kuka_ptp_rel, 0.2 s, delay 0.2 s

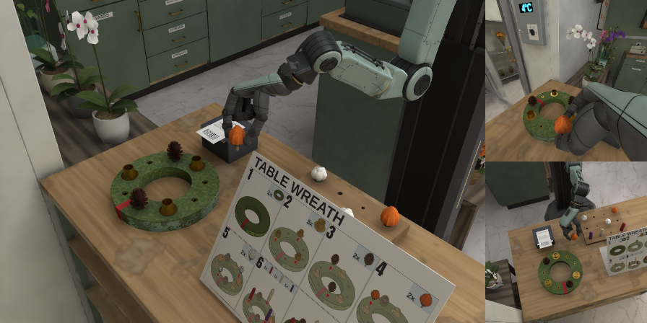R joints 8 4 119 -25 -82 76, 613 -144 184, 52 11 -84, 20 -98 0, 21, tips 19 28 149, 20 81 150, 8 54 75, -14 52 67. Torso joints 781. Camera 1199 553 810, -51 -60 -61, -75 66 -1

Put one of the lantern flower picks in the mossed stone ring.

PTP_REL {A1 4.16, A2 3.95, A3 -5.74, A4 2.23, A5 2.46, A6 -1.79}
GRIP(5.4)
